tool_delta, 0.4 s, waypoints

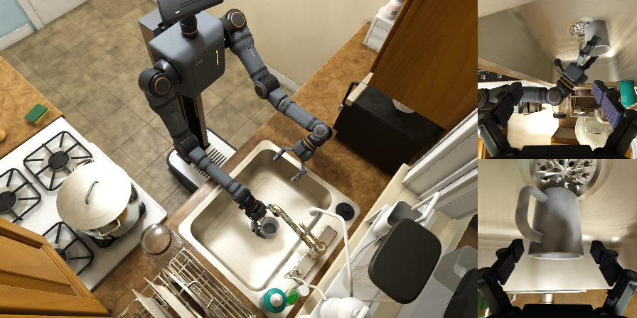R 150 1333 365, 58 72 -38, 55 0 84, 104. L 196 1182 567, -65 62 -45, 57 0 -82, 106. Camera 2156, 1 89 46, 100 -1 0

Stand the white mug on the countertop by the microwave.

R500500500500500500460 L500500500500500500500
